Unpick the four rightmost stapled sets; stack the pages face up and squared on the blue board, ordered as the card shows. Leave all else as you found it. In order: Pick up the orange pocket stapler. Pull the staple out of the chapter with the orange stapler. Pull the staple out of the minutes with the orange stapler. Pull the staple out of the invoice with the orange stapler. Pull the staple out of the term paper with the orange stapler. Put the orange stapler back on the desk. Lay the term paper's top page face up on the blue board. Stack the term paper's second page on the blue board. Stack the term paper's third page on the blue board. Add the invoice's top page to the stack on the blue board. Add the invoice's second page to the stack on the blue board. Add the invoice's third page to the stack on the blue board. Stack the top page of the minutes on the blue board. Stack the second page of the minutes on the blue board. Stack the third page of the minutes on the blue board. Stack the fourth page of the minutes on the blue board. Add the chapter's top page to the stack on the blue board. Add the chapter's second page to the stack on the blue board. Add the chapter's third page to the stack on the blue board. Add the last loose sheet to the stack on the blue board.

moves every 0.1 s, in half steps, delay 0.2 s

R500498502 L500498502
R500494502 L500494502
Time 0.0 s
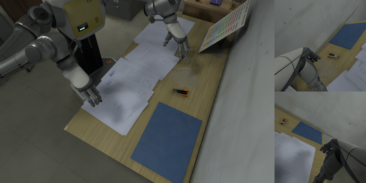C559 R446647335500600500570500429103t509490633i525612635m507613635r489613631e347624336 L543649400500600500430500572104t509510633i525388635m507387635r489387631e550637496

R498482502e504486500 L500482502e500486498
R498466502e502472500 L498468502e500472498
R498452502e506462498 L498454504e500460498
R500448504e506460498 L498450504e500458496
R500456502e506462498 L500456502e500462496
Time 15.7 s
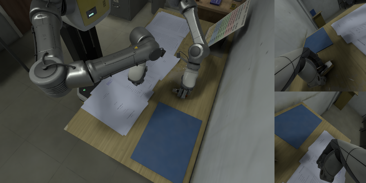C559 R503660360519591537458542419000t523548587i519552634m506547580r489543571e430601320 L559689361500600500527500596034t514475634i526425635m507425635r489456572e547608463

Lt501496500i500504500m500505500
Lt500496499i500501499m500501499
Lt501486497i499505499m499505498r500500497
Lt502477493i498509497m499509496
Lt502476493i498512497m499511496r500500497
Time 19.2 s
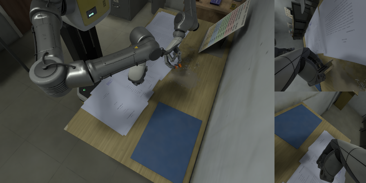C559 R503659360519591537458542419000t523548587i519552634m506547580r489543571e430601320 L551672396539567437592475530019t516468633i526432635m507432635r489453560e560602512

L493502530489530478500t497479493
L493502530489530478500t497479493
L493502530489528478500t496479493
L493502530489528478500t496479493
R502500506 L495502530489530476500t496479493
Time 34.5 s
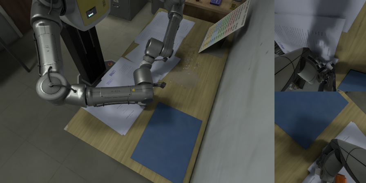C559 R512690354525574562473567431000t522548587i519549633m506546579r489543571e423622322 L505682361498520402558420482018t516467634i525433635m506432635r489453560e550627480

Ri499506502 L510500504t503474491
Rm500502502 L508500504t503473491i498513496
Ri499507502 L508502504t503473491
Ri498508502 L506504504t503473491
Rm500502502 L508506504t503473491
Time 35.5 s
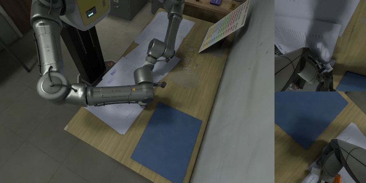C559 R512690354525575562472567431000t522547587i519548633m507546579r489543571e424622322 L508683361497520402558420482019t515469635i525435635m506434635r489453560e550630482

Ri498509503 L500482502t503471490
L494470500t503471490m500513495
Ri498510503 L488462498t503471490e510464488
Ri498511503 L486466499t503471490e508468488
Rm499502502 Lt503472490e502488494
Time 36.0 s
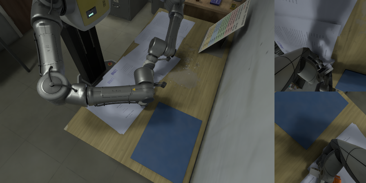C559 R512690354525575562472566431000t522547587i519549634m507547580r489543571e424622322 L509680361498520402558420482018t515469635i526435636m506434635r489453560e551627482

Ri498511503 Lt503472490
Ri498512503 Lt503472490
Lt503472490
Lt503472490
Ri498513503 Lt503472490
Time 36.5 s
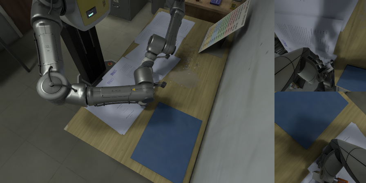C559 R512690354525575562472567431000t522548587i519550634m506548581r489543571e423622322 L508676361498520402558420482018t515468635i526435636m507433636r489453560e552623481

L500496500t503472490
Lt503472490
Ri497514504 Lt503472490
Rm500501501 Lt503472490i498514495m499514494
Lt503472490
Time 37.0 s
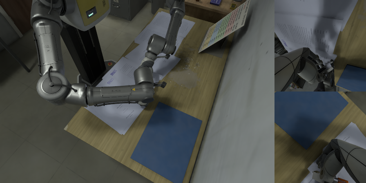C559 R512690354525575562472567431000t522547587i519550634m506548581r489543571e424622322 L508676361498520402558420482018t515468634i526434636m507433636r489453560e552623481

Lt503472490
Ri498513503 Lt503472490
R496506504m500501501 Lt503472490
R498494510t500501500i498511503 Lt503472490
R503478514i497512504 L498498500t503472490
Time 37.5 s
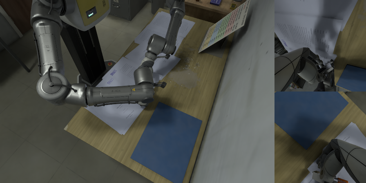C559 R512690354525574562473567431000t522547587i519551634m507547581r489543571e423622322 L508676361498520402558420482018t515468634i526435636m506433636r489453560e552623481

R503466514 Lt503472490
R498462506t500499500i499503501m500499499 L496498496t503472490
R485464477i501494499 L481498475500502500500t503472491
R474470445i501492498 L464500451500506500500t503472490
R465482423500504500500t500499501i501492498 L454500440502508500500t503472490
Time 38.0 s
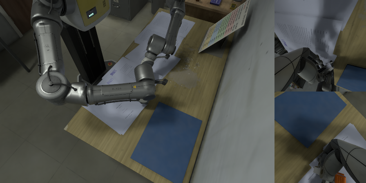C559 R513684355524574563472567431000t523549586i517563637m507548581r489543571e424619321 L507676361498520402558420483018t515468634i526435636m506433636r489453560e552622480

R463494419500510500500 L452500440502508500500t503472490
R465500421498512500500i501497499 L454498440500508500500t503472490
R469500429498510500500 L456498446498506500500t503472490
R480498457500506498500 L473498467498504500500t503472490
R491500486 Lt503472490
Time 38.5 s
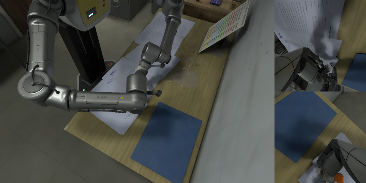C559 R505681337528574561468567433000t523548587i518552635m507547580r489543571e413615318 L496676345491521403557421478018t515468635i526435636m506433636r489453560e544626465

L500498504t503472490
Lt503472490
Lt503472490
Lt503472490i497514495
L498498504t503472490
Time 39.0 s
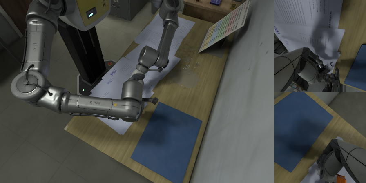C559 R503681331530574560467567434000t523548587i519552634m507547580r489543571e409614317 L493676341489520403556420477018t515468635i526435636m506433636r489453560e541627461

Lt503472490
L498498504t503472490
Lt503472490
Lt503472490
Lt503472490
R496506510 L500500504t503472490
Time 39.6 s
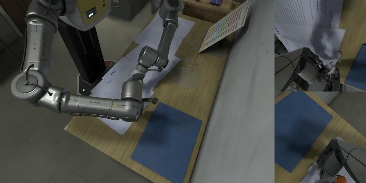C559 R502681331530574560467567434000t523548587i519552634m507547580r489543571e409614317 L493676341489520403556420477018t515468635i526435636m506433636r489453560e541627461

R489522522 L502506504502498502500t503472490
R487530527 L502510504502496504500t503472490
R493524516 L500510504502496504500t503472490
R498522506 L502512504500498504500t503472490
R500528502 L506514502500498502500t503472490
R500524502 L506516502t503472490
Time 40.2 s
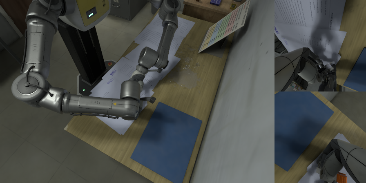C559 R501686335530574560467567434000t523548587i519552634m507547580r489543571e408616318 L493678341491521403558422477018t515468635i526435636m506433636r489453560e540629461

R500512502i499500500 L504514504t503472490
Ri499502501 L504510504t503472490
Ri499503501 L508504502t503471490m500514494
L510500502t503471490
Ri499505502m500501502 L510500504t503471490
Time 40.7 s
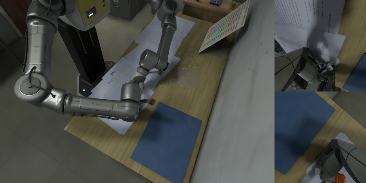C559 R501690334530574560467567433000t522548587i519548633m507546579r489543571e409618318 L495682342492521403559422478018t515468635i526435636m506433636r489453560e539632462

Ri499504502 L510500504t503471490
Ri499505502m500502502 L508502502t503471490
Ri498508503 L508504502t503471490
Ri498509503 L506504502t503471490
L508504502t503471490
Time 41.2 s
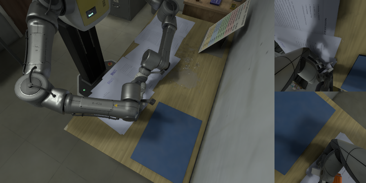C559 R501690334530575559467566433000t522548587i519548633m507546579r489543571e409618318 L497683342492521403559422478018t515469635i526435636m507433636r489453560e539633463

Ri498510503m499502502 L508504502t503471490
Ri498511503 L510502502t503470490m499514494
Rm499502503 L510500502t503470490
R496508502500500502500i498511503 L508494502t503470490
Rt500500499 L506484502t503470489
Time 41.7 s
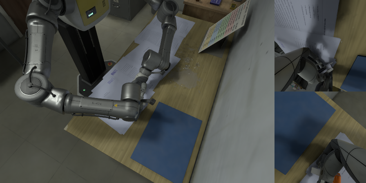C559 R501690335530574560467567433000t522548587i519548633m507547580r489543571e409618318 L498683342491521403559422478018t515469635i526435636m507434636r489453560e539634464

L500472502t503470490
Rt500501500 L490462500t503471490
Rm500503502 L486466501t503471490
Ri498512504 L490478500t503471490
Ri498513504 Lt503471490
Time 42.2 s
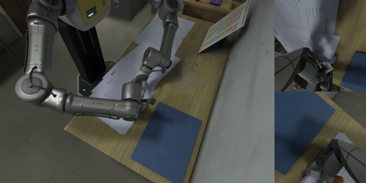C559 R501690335530575559466566433000t522547587i519548633m506547580r489543571e409618318 L498678342492522403559423478018t515468635i526435636m507433636r489453560e541630463

Ri497514504 Lt503471490
Ri497515504 Lt503471490
Lt503471490
Ri497515504m501502502 L500498500t503471490
Rm501501502 Lt503471490
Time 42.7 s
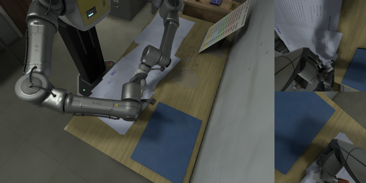C559 R501690334530575559467566433000t523548587i519549634m506548580r489543571e409618318 L497676342492522403559423478018t515468635i526434636m507433636r489453560e542628463

Lt503471490
Lt503471490
Ri497515504 Lt503471490
Rt500499500m499501501 Lt503471490
Lt503471490
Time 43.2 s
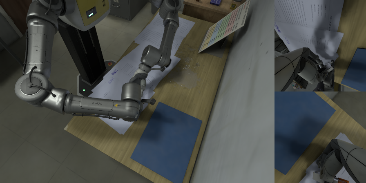C559 R501690334530575560467567433000t523548587i519550634m507548581r489543571e409618318 L497676342492521403559423478018t515468635i526434636m507433636r489453560e541628463

Lt503471490
Ri498514503 Lt503471490
Ri498513503m500501500 Lt503471490
Ri498511503 Lt503471490
Rt500501500i498510504 Lt503471490
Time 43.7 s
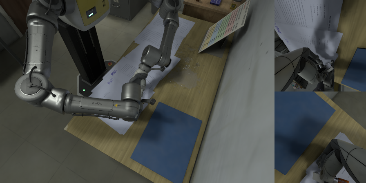C559 R501690334530575559467567433000t522547587i519550633m507547581r489543571e409618318 L497676342492521403559423478018t515468635i526434636m507433636r489453560e541628463

Ri498509503m500500501 Lt503471490
Ri499506502 Lt503471490
Rt500500499i499505502 Lt503471490
Ri499503502 Lt503471490
Ri499502501 Lt503471490
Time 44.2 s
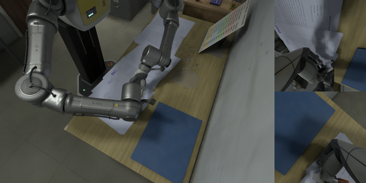C559 R501690334529575559466566433000t522548587i519549633m507547580r489543571e409618318 L497676342492521403559423478018t515468635i526434636m507433636r489453560e541628463

Lt503471490
Ri499505501 Lt503471490
R498506506 Lt503471490
R498500508502500498500i499504501m499502501 Lt503471490
R503486514t500501500i499502501 Lt503471490
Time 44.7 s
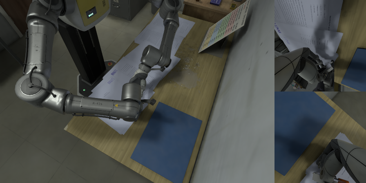C559 R501690334529575559466566433000t522547587i519548632m507546580r489543571e410618318 L497676342492521403559423478018t515468635i526434636m507433636r489453560e541628463

R505472516i500499500 L506494502502496504500t503471490
R505460514i500498500 L516488505506484512500t503471490
R496458504i499504502m501499500 L526482509511474520500t503472490m499515493
R483460487t500498501i500502501 L528480511513472522500t503471490
R471460475498500500500 L531482513515472523500t503471490
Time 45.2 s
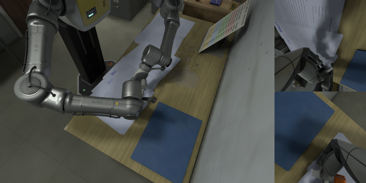C559 R502686336530574560466567434000t523550586i519549633m506548581r489543571e410616318 L498675342496523403563425479018t515468635i526434636m507433636r489453560e543627463

R463460477496502502500 L528480511515470523500t503471490
R459460488494504502500m500500499 L529480513513470524500t503471490
R458460500494506502500 L529480513513472522500t503471490
R456460508494506504500 L529482513513472522500t503471489
R454460512492506506500 L528482511513470524500t503471489
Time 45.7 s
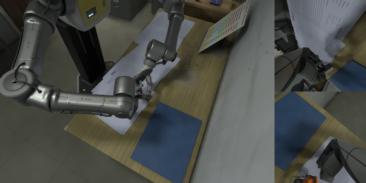C559 R494676331530576558465565433000t523548587i519551634m507547581r489543571e402609316 L507671344515536408581442491018t515468635i526435636m508433636r489453560e546619465

R454462512492508506500 L528482511513470524500t503471490
R455462514492508504500 L528484511513470522500t503471490
R460468512494506504500 L530484511513470522500t503471490
R478480507 L532486511513470522500t503471489
R494494504 L532490509513472522500t503471489
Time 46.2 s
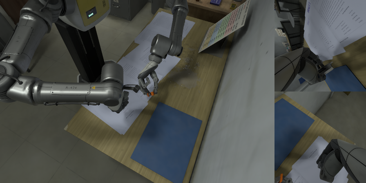C559 R483666333531581550458559431000t523548587i519551634m507547580r489543571e392600315 L515667347529551419591460508018t515468635i526435636m508433636r489453560e549612467

L532492509513472524500t504471489
L532496511513470524500t504471490
L532496511513470522500t504471490m498515493
L532498511513470522500t504471490
L532500509513470522500t504471490
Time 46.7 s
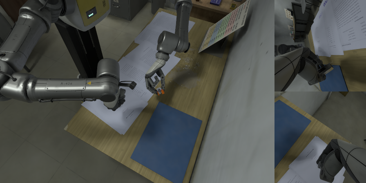C559 R480664333531582549456558431000t522548587i519551634m507547580r489543571e391598316 L525666350536567436593478529018t515468635i526434636m508433636r489453560e550607468

L532504509513470522500t504471490
L532506511513472522500t504471490
L534508511513470522500t504471490
L534512511513470524500t504471490
L532514509513470522500t504471490
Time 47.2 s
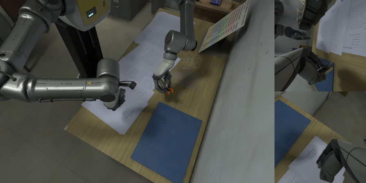C559 R480664333531582549456558431000t523548587i519551634m507547580r489543571e391598316 L533668353536581455585491551018t515468635i526435636m507433636r489453560e551604468

L532514509513470522500t504471490
L532514509513470522500t504471490
L534518511511470522500t503471490
L534518511511470522500t503471490
L534518511513472522500t503471490
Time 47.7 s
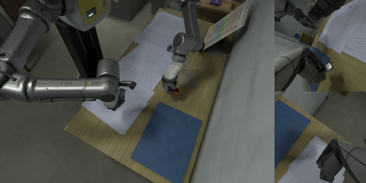C559 R480664333531582549456558431000t522548587i519551634m507547580r489543571e391598316 L542672355528593475569499572018t515468635i526435636m507433636r489453560e550605467

L536518509513472522500t503471490
L536520511513470522500t503471490
L536520511513470522500t503471490
L537520513513470522500t503471490
L530518511511474518500t503471490
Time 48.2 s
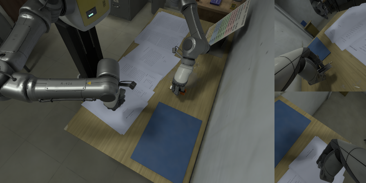C559 R480664333531582549456558431000t522548587i519551634m507547580r489543571e391598316 L551678358512599491547502588018t515468635i526435636m507433636r489453560e549609466

L516510507506486510500t503471490
Lt503471490
Lt503471490
Lt503471490
Lt503471490
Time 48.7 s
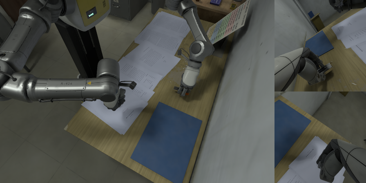C559 R480664333531582549456558431000t523548587i519551634m507547580r489543571e391598316 L557682360500600500532500595018t515468635i526435636m507433636r489453560e547612463

Lt503471490
Lt503471490
L498496504t503471490
Lt503471490
Lt503471490
L500498504t503471490
Lt503471490
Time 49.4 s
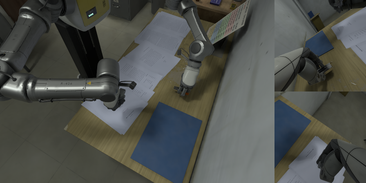C559 R480664333531582549456558431000t523548587i519551634m507547580r489543571e391598316 L557682360500600500532500595018t515468635i526435636m507433636r489453560e547612464

Rt500500505i499506502 Lt503471490
Rt497495526i497524505 Lt503471490
Rt492473544i497545503 Lt503471490
Rt488448538i499549498 Lt503471490
Rt490452518i500535495 Lt503471490
Rt495470501 Lt503471490
Rt498489498 Lt503471490
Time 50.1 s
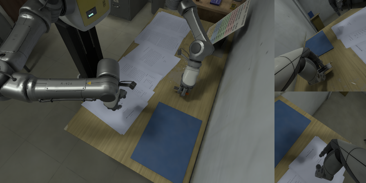C559 R480664333531582549456558431033t514521632i516593639m507547580r489543571e391598316 L557682360500600500532500595018t515468635i526435636m507433636r489453560e547612464

Lt503471490
R500498504t500501500i500502499 Lt503471490
R505498516t501505501i500498500 L498504502t503471490
R511496532t501508501i500495500 L498512504t503471490
R516496541t502509500i500494499 L498516504t503471490
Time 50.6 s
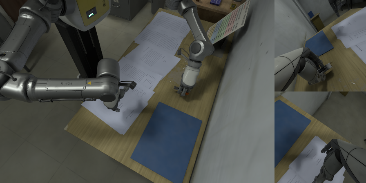C559 R480664334531582549456558431068t509492634i516606636m507547580r489543571e391599316 L557682360500600500532500595018t515468635i526435636m507433636r489453560e547612464

R518498543t502509499 L500516504t503471490
R516498543t502509500i500498498 L498518502t503471490
R516498543t502509500i500496499 L498518502t502475492i498512496m499512495
R516498543t502510500i500493500 L498510502t501489497i499505498m500505498
R516498543t502510500i500490500 Lt500501500i500499500m501500500
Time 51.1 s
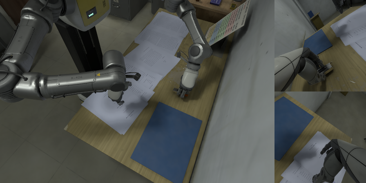C559 R484664344531582549456558431049t511507634i516598636m507547580r489543571e397601315 L557687360500600500532500595018t515468635i526435636m507433636r489453560e546615463

R516498543t502510500i500490500 Lm500499500
R516498543t502509500i500489500
R516498543t501508500i500490500 Lt500498500i500499500m499500500
R516498541t501506500i500489500 Lt500499499i500498500m500499499
R511498530t501506500i500495500 Lt500501499i500494500m500496499r500501502
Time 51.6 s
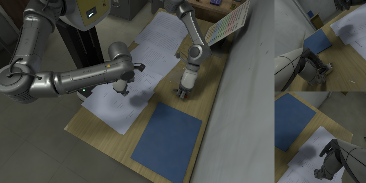C559 R489664354531582549456558431026t514522634i516582636m507547580r489543571e405604316 L557688360500600500532500595026t514473635i526432636m507430637r489453560e545616463

Rt500501500i500495500 Lt500503498i499491499m500493498r500502505
Rt501502500 Lt499506498i500490499m500490498r500501506
Rt500503500i500494499 Lt499505500m500493500r500501506
Rt500499500i500499500 L498482504t500502500i500497500m500497500r500501505
Rt500499500 L498462504r500502504
